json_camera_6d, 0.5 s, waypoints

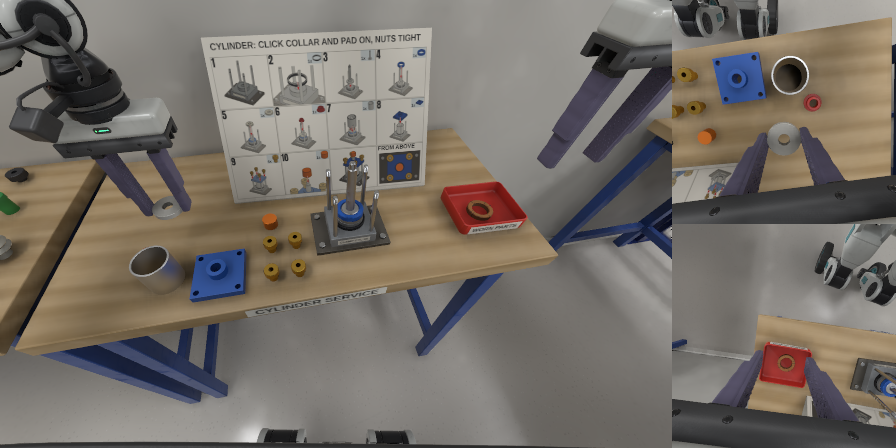R 325 -97 374, 0 64 77, -98 14 -12, 62. L -284 -33 459, 0 64 77, -98 14 -12, 48. Base. Head 0 50. Camera 425, 0 -64 -77
{"right": {"position": [0.325, -0.097, 0.374], "rotation": [0.183, 0.756, -0.628, -0.983, 0.142, -0.116], "gripper": 0.062}, "left": {"position": [-0.284, -0.033, 0.459], "rotation": [0.186, 0.758, -0.626, -0.982, 0.141, -0.122], "gripper": 0.048}, "base": [0.000, 0.000, 0.000], "head": [0.008, 0.878]}

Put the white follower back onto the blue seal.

{"right": {"position": [0.325, -0.097, 0.374], "rotation": [0.183, 0.757, -0.628, -0.983, 0.142, -0.116], "gripper": 0.062}, "left": {"position": [-0.169, -0.070, 0.425], "rotation": [0.185, 0.756, -0.628, -0.983, 0.141, -0.119], "gripper": 0.039}, "base": [0.000, 0.000, 0.000], "head": [0.008, 0.878]}
